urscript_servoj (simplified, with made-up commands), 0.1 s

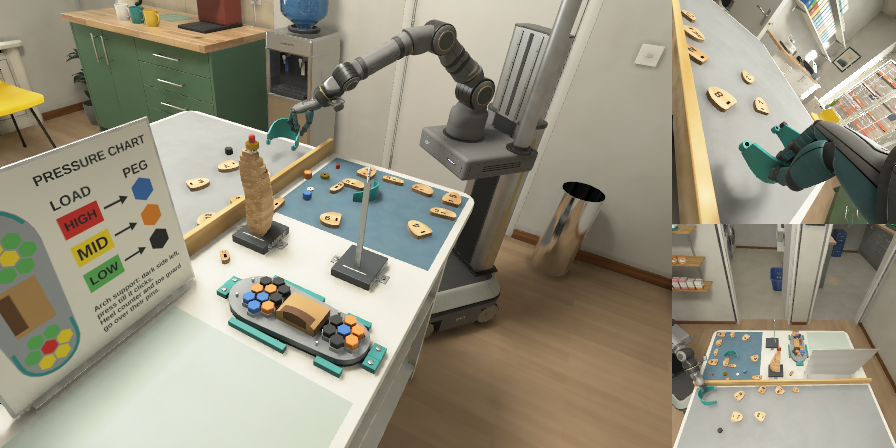R joints -3 42 0 73 -38 26 50, 685 -2 89, 15 -5 -99, 94 -31 15, 0, tips 12 30 104, 17 41 105, 3 44 105. Torso joints 514. Base. Camera 1031 1139 596, -33 -75 -58, -93 35 7
servoj([-0.0512, 0.7243, 0.0084, 1.2795, -0.6553, 0.4583, 0.8681])
rq_move(255)
set_thumb([0.012, 0.030, 0.104])
set_index([0.017, 0.041, 0.105])
set_middle([0.003, 0.044, 0.105])
set_torso([0.514])
set_base([0.000, 0.000, 0.0000])

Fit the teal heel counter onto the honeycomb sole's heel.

servoj([0.0571, 0.5458, 0.1729, 1.4791, -0.5921, 0.3823, 0.6350])
set_thumb([0.014, 0.044, 0.099])
set_index([0.016, 0.034, 0.103])
set_middle([0.004, 0.040, 0.103])
set_base([0.000, 0.000, 0.0003])
